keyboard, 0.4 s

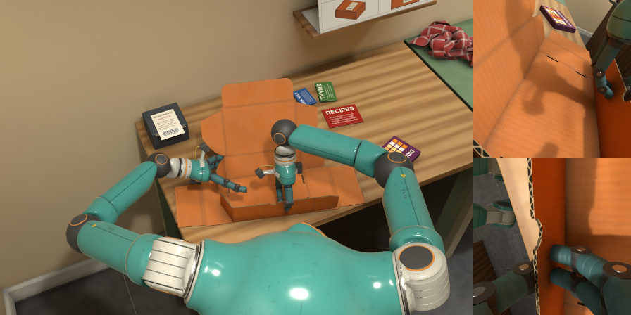R 115 1309 918, 4 95 -31, -17 31 93, 0, tips 0 -10 145, 12 5 145, -12 5 145. L -25 1283 1007, 92 37 14, 29 -37 -88, 126, tips 0 91 135, 12 -93 134, -12 -90 136. Base. Camera 1364, -2 77 64, 100 2 0

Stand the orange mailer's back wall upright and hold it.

L> f3 s31 i8 e2 l3 index 0 3 2
